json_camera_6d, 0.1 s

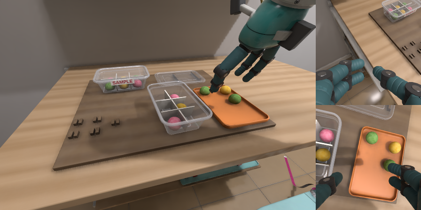R 166 -58 294, -3 54 84, 88 -39 28, 70, tips 0 -49 146, 12 38 147, -12 40 147. L -373 -42 160, 22 24 94, 94 21 -28, 12, tips 0 15 146, 12 -14 147, -12 -14 147. Base. Head -14 36. Camera 232, 0 -81 -59
{"right": {"position": [0.166, -0.058, 0.294], "rotation": [-0.477, -0.749, 0.459, 0.878, -0.387, 0.281], "gripper": 0.070, "thumb": [0.000, -0.049, 0.146], "index": [0.012, 0.038, 0.147], "middle": [-0.012, 0.040, 0.147]}, "left": {"position": [-0.373, -0.042, 0.160], "rotation": [0.269, -0.946, 0.181, 0.937, 0.214, -0.276], "gripper": 0.012, "thumb": [0.000, 0.015, 0.146], "index": [0.012, -0.014, 0.147], "middle": [-0.012, -0.014, 0.147]}, "base": [0.000, 0.000, 0.000], "head": [-0.249, 0.630]}

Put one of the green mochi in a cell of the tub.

{"right": {"position": [0.171, -0.062, 0.298], "rotation": [-0.529, -0.746, 0.405, 0.846, -0.420, 0.330], "gripper": 0.053, "thumb": [0.000, -0.040, 0.146], "index": [0.012, 0.029, 0.147], "middle": [-0.012, 0.028, 0.147]}, "left": {"position": [-0.373, -0.042, 0.160], "rotation": [0.269, -0.946, 0.182, 0.937, 0.214, -0.276], "gripper": 0.012, "thumb": [0.000, 0.015, 0.146], "index": [0.012, -0.014, 0.147], "middle": [-0.012, -0.013, 0.147]}, "base": [0.000, 0.000, 0.000], "head": [-0.250, 0.627]}
